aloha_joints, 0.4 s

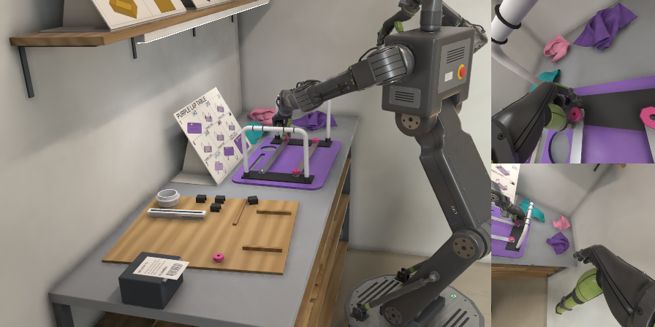R joints 51 79 -7 129 -94 103 -139, 354 -346 410, -1 0 -100, 100 -1 -1, 96, tips 15 -12 123, 21 106 124, 4 106 125, -13 107 122, -28 104 102. L joints 65 3 -79 41 62 -40 7, 645 -14 43, 0 0 -100, -84 55 0, 8, tips -3 -30 125, 33 -62 125, 7 -45 70, -10 -42 62, -21 -41 56. Torso joints 466. Base. Camera -748 1549 742, 68 -64 -36, -70 -71 -5
[1.130, 0.060, -1.376, 0.720, 1.085, -0.703, 0.125, 0.09, -0.003, -0.030, 0.125, 0.033, -0.062, 0.125, 0.007, -0.045, 0.070, -0.010, -0.042, 0.062, -0.021, -0.041, 0.056, 0.894, 1.380, -0.124, 2.257, -1.634, 1.794, -2.422, 1.00, 0.015, -0.012, 0.123, 0.021, 0.106, 0.124, 0.004, 0.106, 0.125, -0.013, 0.107, 0.122, -0.028, 0.104, 0.102, 0.466, 0.000, 0.000, 0.000]

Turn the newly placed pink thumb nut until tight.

[1.130, 0.061, -1.376, 0.722, 1.085, -0.703, 0.126, 0.19, 0.015, -0.025, 0.124, 0.015, -0.068, 0.125, 0.007, -0.045, 0.070, -0.010, -0.042, 0.061, -0.021, -0.041, 0.056, 0.894, 1.382, -0.123, 2.259, -1.633, 1.794, -2.422, 1.00, 0.015, -0.012, 0.123, 0.021, 0.106, 0.124, 0.004, 0.106, 0.125, -0.013, 0.107, 0.122, -0.028, 0.104, 0.102, 0.466, 0.000, 0.000, 0.000]
